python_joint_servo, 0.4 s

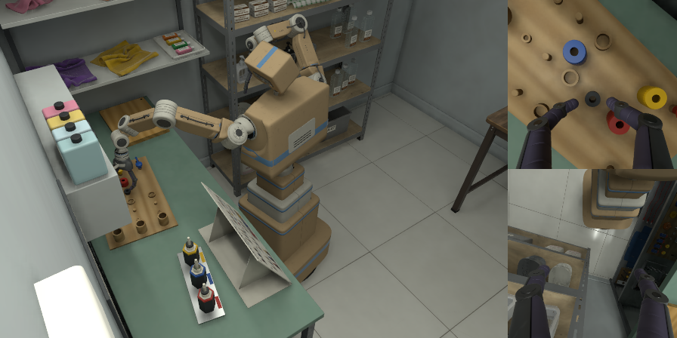R joints 144 18 -97 109 -83 48 90, 314 -146 238, 0 0 -100, 0 100 0, 126, tips 0 -74 146, 0 74 147. L joints -42 139 -9 70 -43 41 -46, 366 656 60, -9 19 -98, 91 41 0, 42, tips 0 29 146, 0 -29 146. Torso joints 348. Base. Camera -976 1237 1400, 50 -53 -68, -73 -68 -1
right.servo_j([2.521, 0.320, -1.686, 1.897, -1.457, 0.832, 1.578])
right.gripper.move(0.126)
right.move_thumb(0.000, -0.074, 0.146)
right.move_index(0.000, 0.074, 0.147)
left.servo_j([-0.730, 2.425, -0.157, 1.230, -0.749, 0.712, -0.808])
left.gripper.move(0.042)
left.move_thumb(0.000, 0.029, 0.146)
left.move_index(0.000, -0.029, 0.146)
torso.move(0.348)
base.move(0.000, 0.000, 0.000)

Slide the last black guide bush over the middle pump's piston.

left.servo_j([-0.776, 2.404, -0.132, 1.234, -0.724, 0.672, -0.784])
left.gripper.move(0.036)
left.move_thumb(0.000, 0.025, 0.146)
left.move_index(0.000, -0.025, 0.146)
